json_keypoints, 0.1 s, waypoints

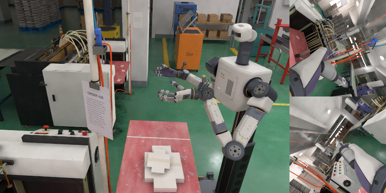R 316 -535 1279, 82 56 12, 55 -83 13, 21, tips 59 98 80, 22 126 113, 4 141 113, -18 140 102, -39 118 91. L 535 0 1430, 57 -81 17, -82 -54 18, 96, tips 15 12 123, 21 -106 124, 4 -106 125, -13 -107 122, -28 -104 102. Base. Camera 1012 999 1957, -29 -83 -47, -95 32 2
{"right": {"points": [217.6, -601.7, 1265.1, 305.0, -517.8, 1276.3, 327.1, -551.4, 1281.8], "thumb": [59.3, 98.0, 79.9], "index": [22.4, 126.5, 113.2], "middle": [4.2, 140.6, 113.2], "ring": [-17.5, 140.0, 102.4], "little": [-38.7, 118.0, 91.1]}, "left": {"points": [466.9, 97.2, 1409.9, 487.4, -30.9, 1440.4, 582.6, 31.9, 1419.2], "thumb": [15.0, 12.0, 123.1], "index": [21.1, -105.6, 124.2], "middle": [3.9, -106.2, 125.3], "ring": [-12.6, -106.9, 121.5], "little": [-28.2, -104.4, 102.2]}, "base": [0.0, 0.0, 0.000]}

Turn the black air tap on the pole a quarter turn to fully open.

{"right": {"points": [217.5, -602.1, 1264.6, 310.5, -526.6, 1277.3, 321.4, -543.2, 1280.0], "thumb": [37.3, 60.0, 87.9], "index": [16.4, 53.5, 126.2], "middle": [5.2, 45.6, 87.2], "ring": [-10.5, 42.0, 88.4], "little": [-25.7, 47.0, 90.1]}, "left": {"points": [467.1, 96.8, 1409.8, 487.7, -31.4, 1440.2, 582.9, 31.4, 1419.1]}, "base": [0.2, 0.5, 0.000]}
